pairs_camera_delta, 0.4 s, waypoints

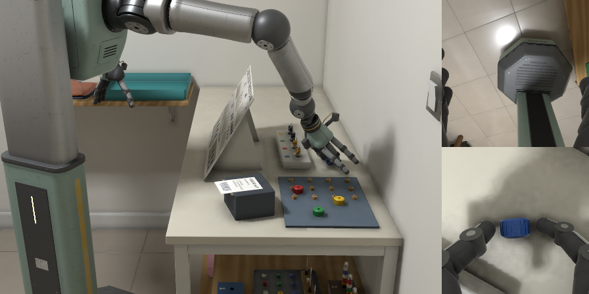R 351 38 1782, 46 69 56, 54 28 -79, 40, tips 0 -29 145, 23 102 129, 0 28 147, -23 103 129. L -403 -174 2090, 1 93 37, 90 16 -41, 126, tips 0 76 145, 23 -74 147, 0 -74 147, -23 -74 147. Base. Camera 721, -1 -93 -37

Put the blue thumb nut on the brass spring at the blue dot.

R: position x=+2 y=+0 z=+0 rotation rx=-12.5 ry=-7.8 rz=+21.1 grip=-1 thumb thumb_x=+0 thumb_y=-1 thumb_z=+0 index index_x=+0 index_y=+0 index_z=+0 middle middle_x=+0 middle_y=-1 middle_z=+0 ring ring_x=+0 ring_y=+0 ring_z=+0 | L: position x=+0 y=+0 z=+0 | base forward=+0 left=+0 turn_left=+0.0
